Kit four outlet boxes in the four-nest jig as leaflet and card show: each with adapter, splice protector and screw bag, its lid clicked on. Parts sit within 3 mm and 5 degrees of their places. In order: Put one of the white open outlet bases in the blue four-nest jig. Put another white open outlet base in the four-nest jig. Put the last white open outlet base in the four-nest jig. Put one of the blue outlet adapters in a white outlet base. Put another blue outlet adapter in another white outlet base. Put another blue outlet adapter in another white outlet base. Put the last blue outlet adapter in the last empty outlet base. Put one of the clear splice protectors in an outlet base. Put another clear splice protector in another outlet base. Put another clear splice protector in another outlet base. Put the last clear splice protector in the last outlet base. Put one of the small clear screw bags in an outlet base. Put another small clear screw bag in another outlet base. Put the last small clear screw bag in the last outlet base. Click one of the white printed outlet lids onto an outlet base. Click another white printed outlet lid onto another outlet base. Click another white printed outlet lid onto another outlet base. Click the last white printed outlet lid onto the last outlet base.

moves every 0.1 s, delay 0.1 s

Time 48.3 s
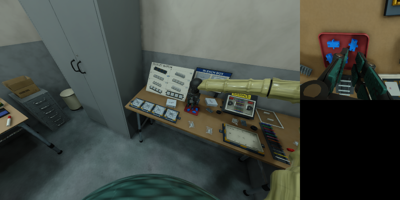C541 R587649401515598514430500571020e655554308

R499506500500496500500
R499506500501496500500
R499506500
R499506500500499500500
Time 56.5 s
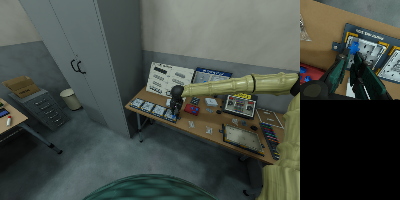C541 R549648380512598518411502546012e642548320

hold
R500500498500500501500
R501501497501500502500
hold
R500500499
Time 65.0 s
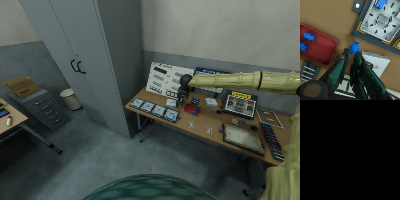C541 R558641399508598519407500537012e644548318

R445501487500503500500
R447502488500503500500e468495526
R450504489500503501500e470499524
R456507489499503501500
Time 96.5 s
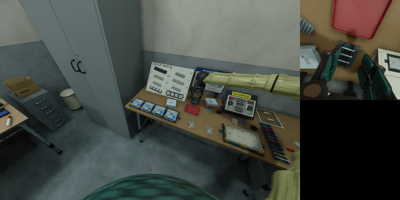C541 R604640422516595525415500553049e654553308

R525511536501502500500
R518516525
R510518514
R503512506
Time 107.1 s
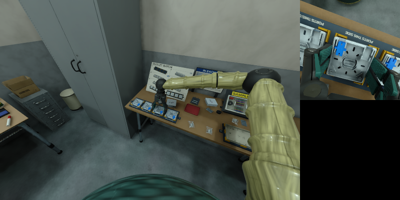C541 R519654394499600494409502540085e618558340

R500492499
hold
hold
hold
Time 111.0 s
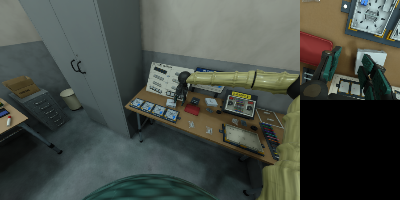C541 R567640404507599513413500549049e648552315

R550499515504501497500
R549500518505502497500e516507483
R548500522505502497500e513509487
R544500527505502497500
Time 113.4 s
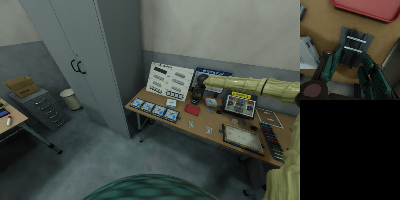C541 R609651428517595526416501555049e653560312

hold
hold
hold
R500499499500500500486
hold
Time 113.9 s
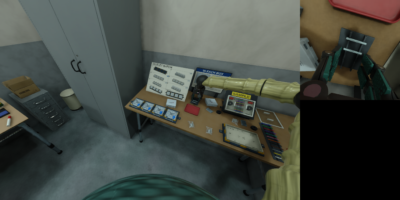C541 R609652428517595526416501555049e653560312

hold
hold
R499500500500500500493
hold
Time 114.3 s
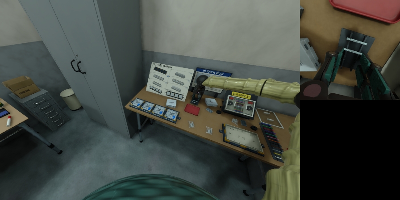C541 R609652428517595526416501555039e653560312

R499499500500500500504
hold
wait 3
R498488499
R494476496500499500500
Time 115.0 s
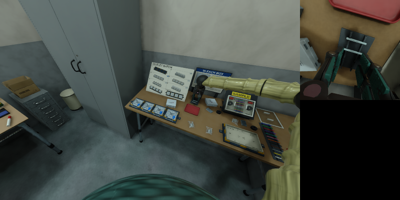C541 R609651428517595526416500555039e653559312

R481471487e504492493
R467475478500499500500e502491495
R458484473500498500500e499490498
R454492471e497491501
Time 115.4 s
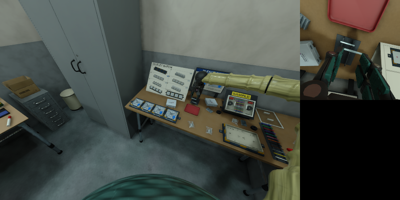C541 R597640420517595527415500553039e654555309

R453497470499498500500e494493505
R451499471499498500500e491494509
R449501474499498500500
R448501478
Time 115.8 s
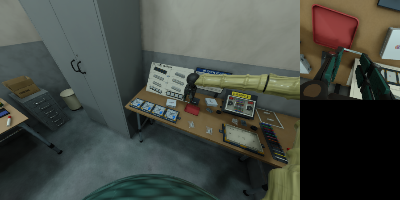C541 R576640408516595527414500551039e650552313

R446500481499498500500
R444500485e475494524
R444500489500498500500e472497526
R444501492500498500500
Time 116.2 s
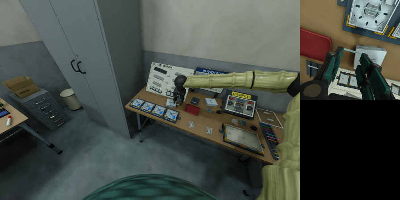C541 R553640401516595527413501548039e639549323

R445501495500498501500
R446502496500498501500
R450506497500498500500
R456511498500498500500e467504523
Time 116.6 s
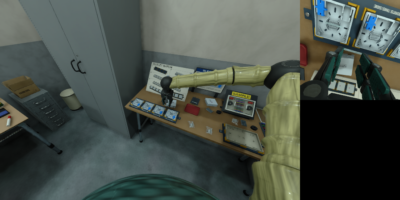C541 R530641400515595527411501546039e623547335

R469517498
R482519498
R493512499
hold
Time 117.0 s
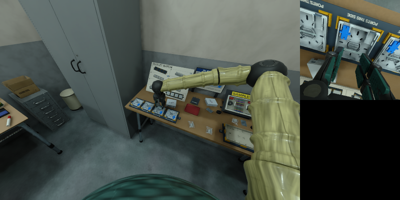C541 R521648399515595527411501545039e616550340

hold
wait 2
R499500500
R500502500
R501506499
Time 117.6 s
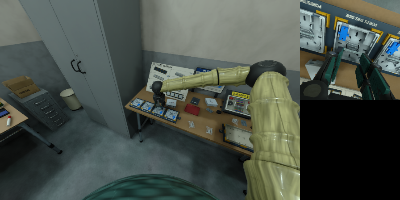C541 R521648399514595527411501545039e616550340

R501508499
R501507499500499500500
R500505499
hold
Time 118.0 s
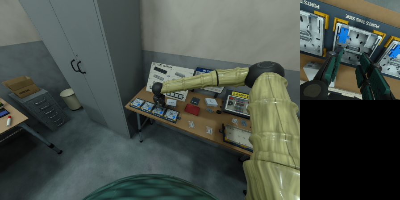C541 R521651399514595528410501544039e616551340

hold
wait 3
R501500500
hold
hold
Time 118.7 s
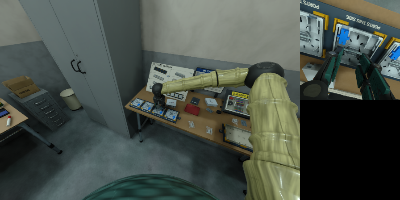C541 R521651399514595528410501544039e616551340

hold
R499500500500500500510
R499499500500500500507
R500499500
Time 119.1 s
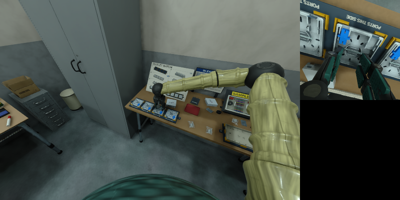C541 R521651399514595527410501544046e616551340

hold
hold
hold
R501489500
R506478501
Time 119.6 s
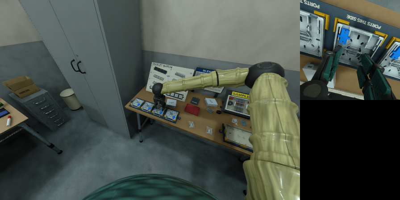C541 R522650399514595527410501544046e616550340

R520474504500501500500e518491487
R535478508500502500503e528495481
R546486511500502500500e532498478
R550492511500502500500e534501476
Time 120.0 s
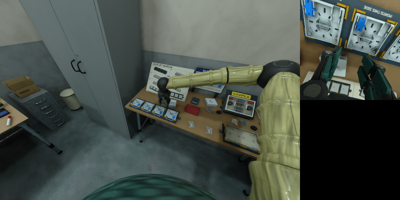C541 R535640402515595527411500546049e627548332

R551497511500502500500e532504477
R552499512500502500500e530505477
R552500512500502500500e528506477
R552500512500502500500e527508477
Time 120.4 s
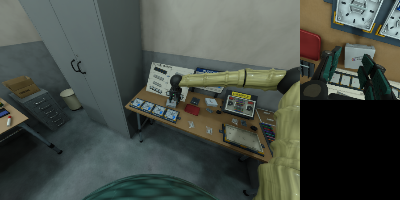C541 R557640407515595527413500549049e640550322

R551499512500502499500
R551499512500502499500
R551500512500502500500
R551500513501502500500
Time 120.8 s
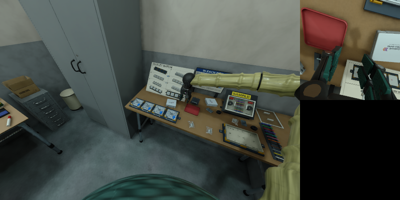C541 R580640412515595526414500551049e650552313

R551499514501502499500
R549500515500502499500e513510487
R542505519500502500500e508510493
R533512521500502500500e502509500
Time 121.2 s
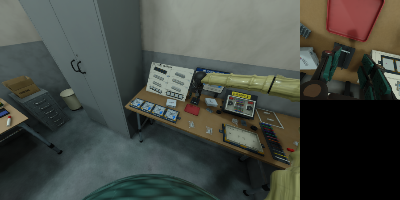C541 R601641419516595525415500553049e656556307

R517518515
R504520506501501499500
R499513501
R499504500
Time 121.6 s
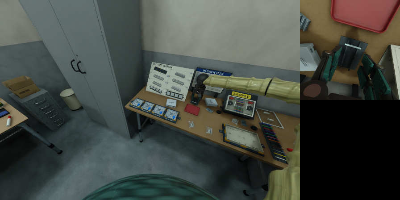C541 R606648423517595525416500555049e655559309

hold
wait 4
R498499500
hold
hold
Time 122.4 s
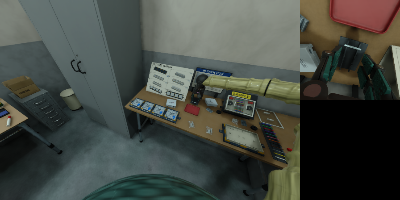C541 R605648423517595526416500555049e654559309

hold
R501504499
R501509498
R501509499
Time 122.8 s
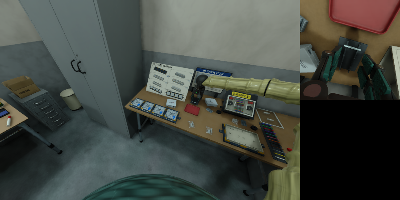C541 R606650423517595526416500555049e655559309

R500507499
hold
hold
hold
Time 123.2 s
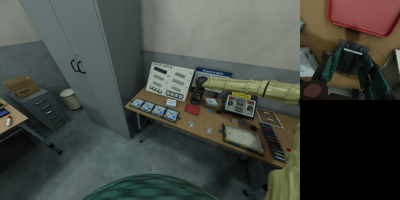C541 R606652423517595526416500555049e655560310

R499499500500500500486
hold
hold
R500500500500500500493
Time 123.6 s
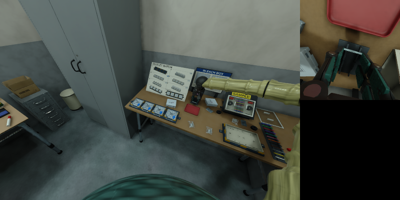C541 R606652423517595526416500555039e655560310

hold
hold
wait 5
R499489499
R496477498
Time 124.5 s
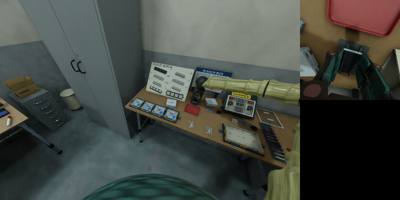C541 R606652423517595526416500555039e655559309

R484468494500499500500
R470468489
R458478485499499500500
R452489483499499500500e490492510
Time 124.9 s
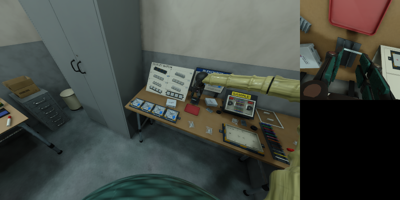C541 R597639419517595526416500554039e653553309

R448497485e485495516
R446499490500499500500e480494521
R445500494500498500500e476493524
R445500497e472492526
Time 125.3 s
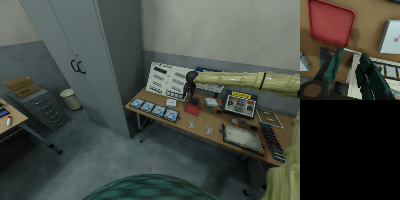C541 R575638414516595526415500552039e645551318

R445500499e470495527
R445499501500499500500
R445499502500498500500
R445500503
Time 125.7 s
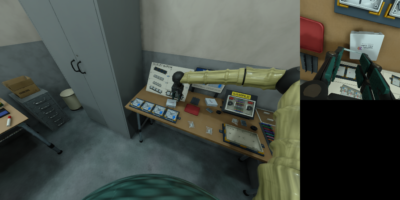C541 R551638414516595526414501551039e631548330

R445500505500498501500
R445500506e461501525
R445500506e460503524
R446500506500499500500e458501522
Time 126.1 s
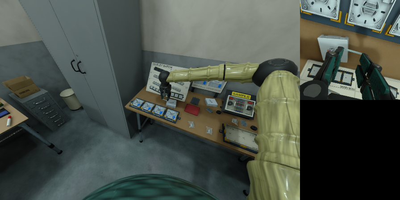C541 R528638416515595526413500549039e613548341

R446499506500498500500e456500521
R446499506e456501519
R445500506501499500500e455504518
R445500507501498500500e454504516
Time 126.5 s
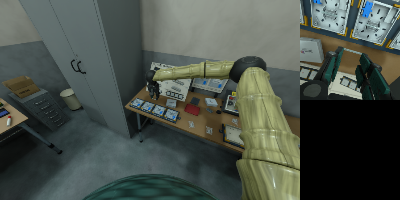C541 R505638419515595526412501548039e594548349

R447502507
R450505506
R455510505500499501500
R461515505
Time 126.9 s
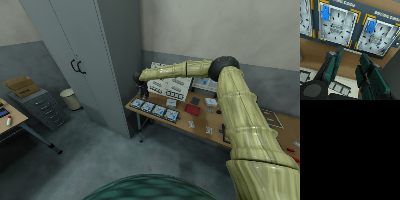C541 R482639422515595527411501547039e574551355

R475520503501499500500
R487521501
R496513500
R500505500
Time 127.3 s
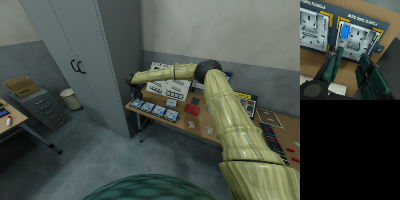C541 R473647423515595527411501546039e566556357

hold
hold
R501503499
R502507499
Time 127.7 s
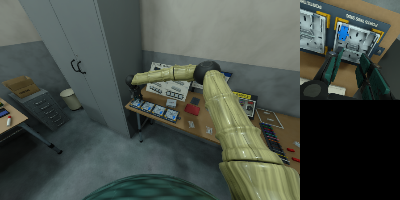C541 R473648423514595527411500546039e567556357

R502508499
R500506499
R499503499
R499501500
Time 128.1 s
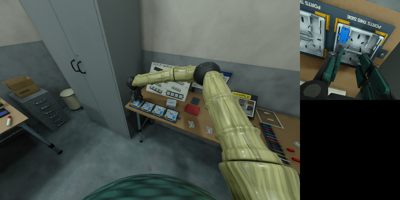C541 R473651423515595527411501545039e567557357

R500500500
hold
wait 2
R500500500500500500510
R500500500500500500507
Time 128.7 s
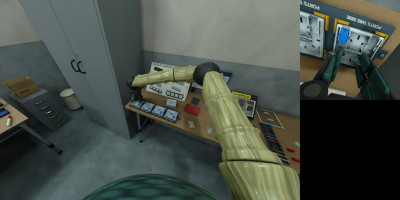C541 R473651423515595527411500546039e567557357

hold
hold
hold
hold
R502487500
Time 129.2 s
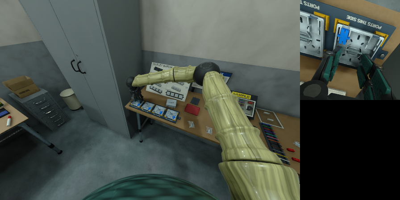C541 R473651423515595527411500546046e567557357

R507476499500501500500
R523472497499506501500
R541478496498510501500e536489492
R552486496498512501500e544493490
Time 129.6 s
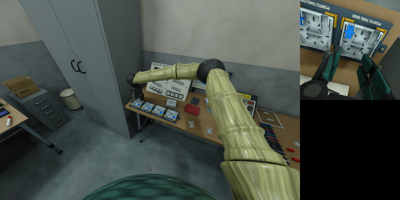C541 R480642422515595526414500550046e576551355

R556494495497513501500
R557498495497514501500
R557499495497514501500
R558500495498514502500
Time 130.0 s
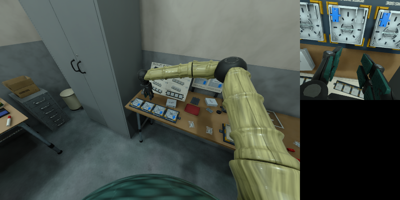C541 R504639420517596520425500566046e595549349

R557500495498514502500
R557500494498514501500
R556500495498514501500e541504481
R556500495498514502500
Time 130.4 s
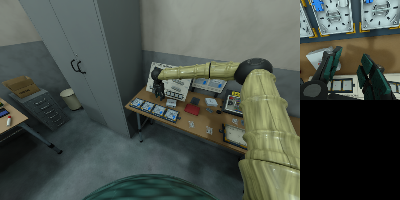C541 R528639417518597514440500580046e614550341

R556500495498514502500
R556499495498514502500
R552499495498513502500
R543500495499510501500
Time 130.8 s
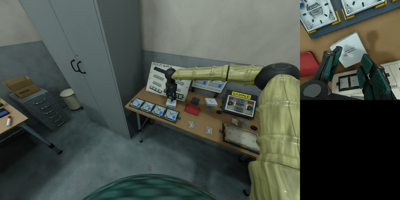C541 R552639415516598508458500591046e630551331

R531500496499507501500
R515500498500504500500
R504499500
hold
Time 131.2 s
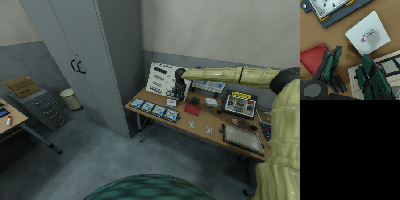C541 R563640414516599506466500594046e635551327

hold
hold
R500500500 B500500493
B500500480
